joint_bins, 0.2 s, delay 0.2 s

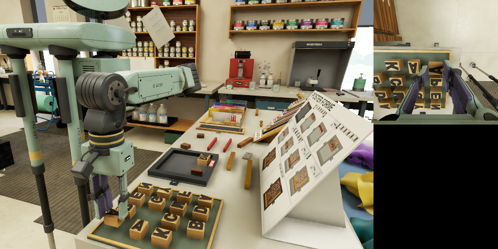R joints 13 109 91 87 71 90 -11, 516 -473 54, 0 0 -100, -100 -1 0, 33. Torso joints 619. Base. Camera 787 -818 365, -29 91 -29, 95 31 2

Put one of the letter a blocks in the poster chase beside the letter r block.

105 131 120 147 124 129 131 60 128 128 128 128
